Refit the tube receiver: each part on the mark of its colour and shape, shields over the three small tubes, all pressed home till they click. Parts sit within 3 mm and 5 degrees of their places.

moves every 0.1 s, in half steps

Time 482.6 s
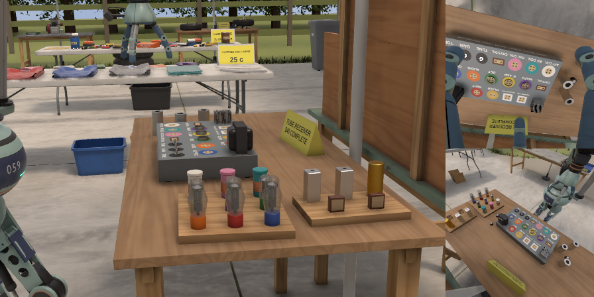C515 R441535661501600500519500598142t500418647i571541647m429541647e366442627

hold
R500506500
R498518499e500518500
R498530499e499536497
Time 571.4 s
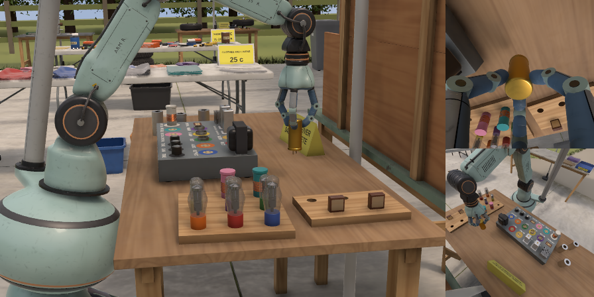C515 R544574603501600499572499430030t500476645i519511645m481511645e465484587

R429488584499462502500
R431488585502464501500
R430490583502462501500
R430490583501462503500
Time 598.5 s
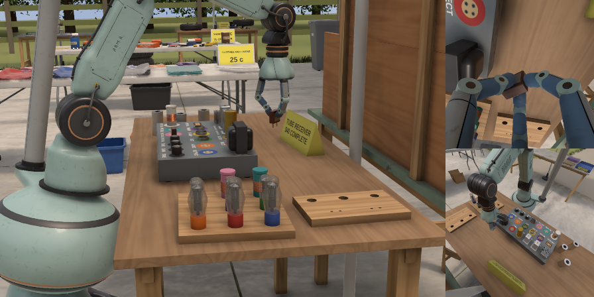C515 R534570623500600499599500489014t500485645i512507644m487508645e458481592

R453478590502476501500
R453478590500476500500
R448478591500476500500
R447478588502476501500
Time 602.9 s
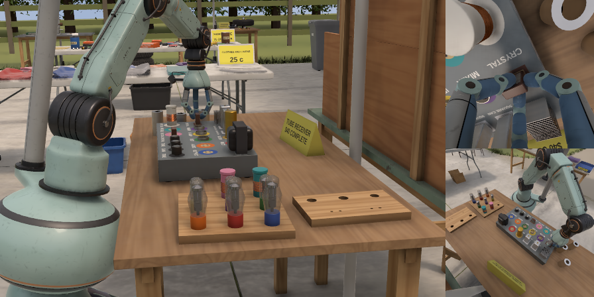C515 R477588700499600497579502562014t500486645i512507644m486507645e449493627

R500500500
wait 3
Rt500507497i496497498m507493496
Rt500501500i499499500m501499500
Rt500498500i501501500m499501500
Rt500496500i503502500m497502500
Rt500494500i505503500m495503500
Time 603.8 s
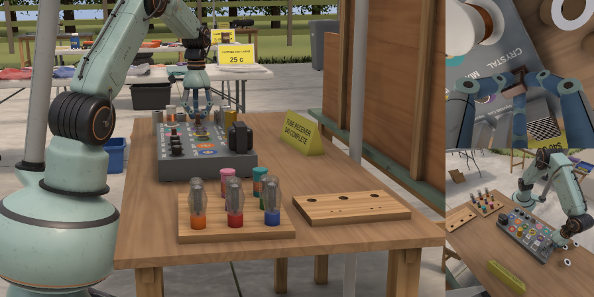C515 R477588700499600497579503562019t500482645i514508645m484509645e449493627

Rt500493501i507504501m493504501
Rm495503501
Ri504502502
R500496500i502501501m499501501
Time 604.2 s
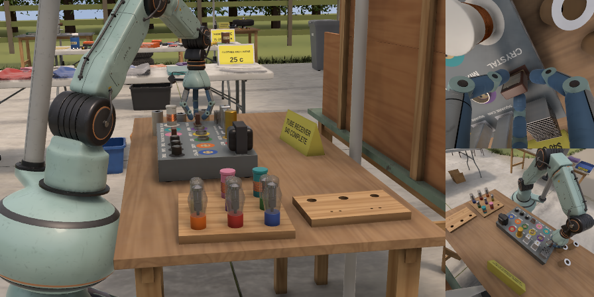C515 R477588700499600497579503562032t500476646i521512646m479512646e449493627

R500486500
R500476500t500499500
R500468500
R501470498t500504500i496498500m504497500
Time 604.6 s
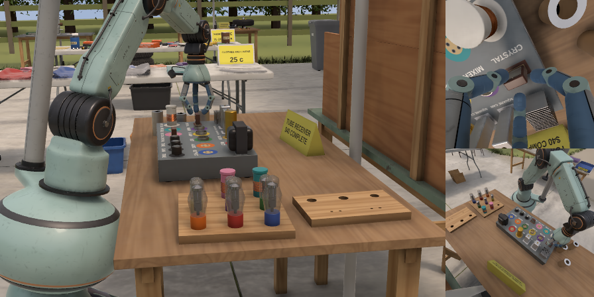C515 R478582700499600497579502562033t500475646i521512646m479512647e448492625

R501480496503498499500
R502492494t500504500m505497500
R502496492504500499500t500504500i496498500m505498500
R502498492t500504500i496498500m505498500
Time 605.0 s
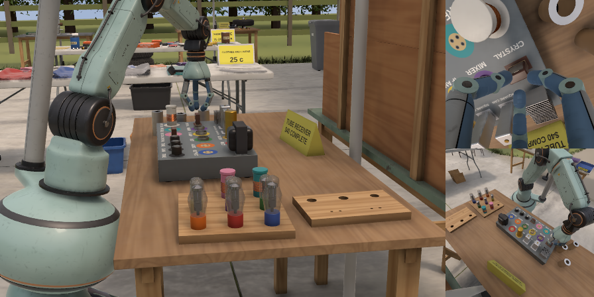C515 R478580699500600500578500562022t500481646i517510646m484509647e447490623

Rt500504500i496498500m505497500
Rt500504500i496498500m505497500
R502502501t500504500i496498500m505497500
Rt500504500i496497500m505497500
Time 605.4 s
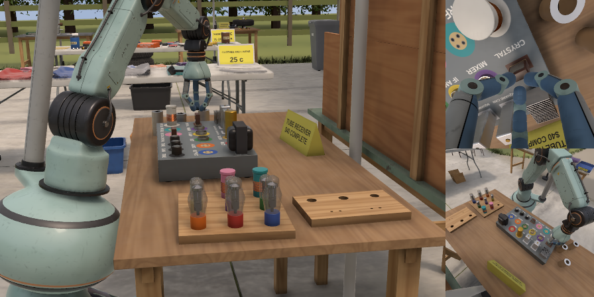C515 R478580699500600500578500562011t500486646i512507647m490506647e447490622

R500504500t500504500i496497500m505497500
Rt500504500i496497500m505497499
R500506500t500504500i496498500m505497499
R500506500t500504500i495498500
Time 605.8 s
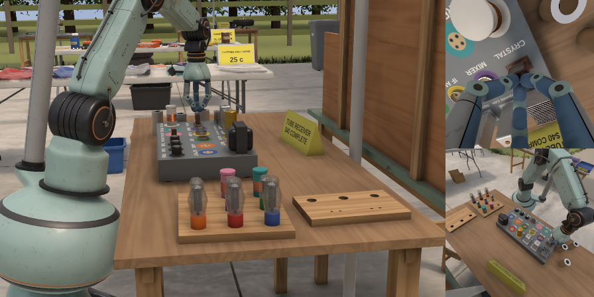C515 R478581699500600500578500562001t500490647i508504647m494504647e448490622

R500510500t500505500i495497500
R500512500t500505500
R500512500t500504498i494497497m506496497
R500518500500500500500t500507496i491495495m510494495
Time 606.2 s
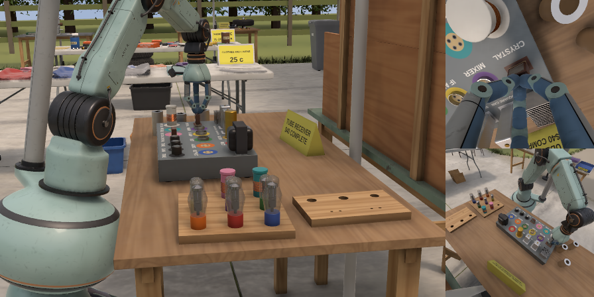C515 R478582699500600500578500562000t500492647i506503647m494503647e448490623

R500522500t500517490i479488485m522488485
R498526499t500525483i470483473m531483473
R498530499t500527482i468482471m533482471
R500532500t500526482m532482471
